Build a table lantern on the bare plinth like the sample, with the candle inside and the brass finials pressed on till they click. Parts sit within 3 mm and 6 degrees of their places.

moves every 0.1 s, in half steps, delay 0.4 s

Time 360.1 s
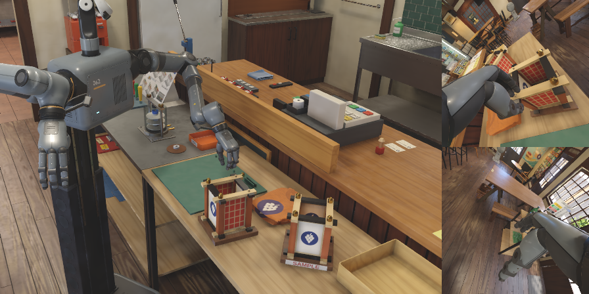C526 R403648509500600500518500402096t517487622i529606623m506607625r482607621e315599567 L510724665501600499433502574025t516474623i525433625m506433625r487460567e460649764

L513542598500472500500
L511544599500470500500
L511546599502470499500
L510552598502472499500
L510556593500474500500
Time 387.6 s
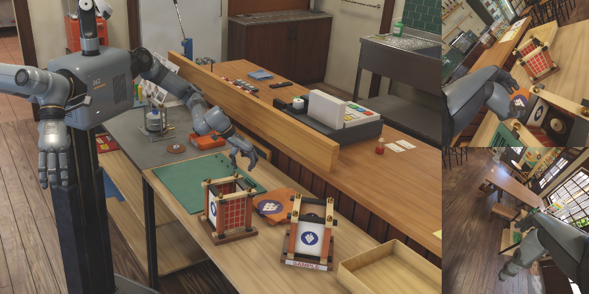C526 R403648509500600500518500402096t517487622i529606623m506607625r482607621e315599567 L525714642502600499401502512040t517481624i526425625m506425625r487460566e470676732

hold
hold
hold
hold
hold
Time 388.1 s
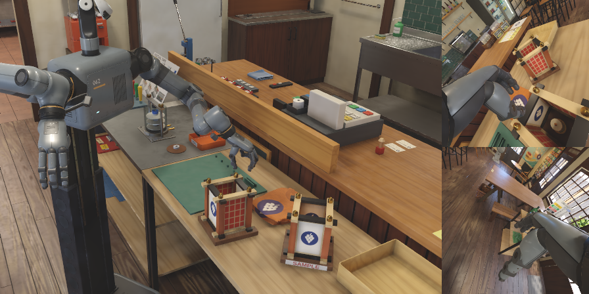C526 R403647509500600500518500402096t517487622i529606623m506607625r482607621e315599567 L525714642502600499401502512040t517481624i526425625m506425625r487460566e470676732

hold
hold
hold
hold
hold
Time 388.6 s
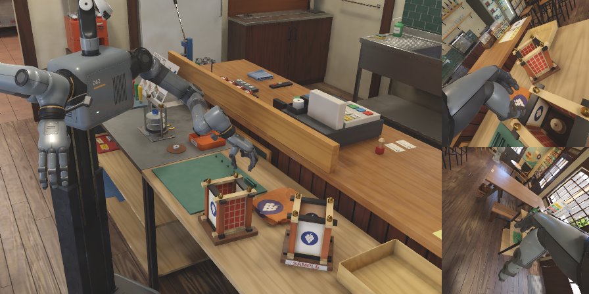C526 R403648509500600500518500402096t517487622i529606623m506607625r482607621e315599567 L525714642502600499401502512040t517481624i526425625m506425625r487460566e470676732

done
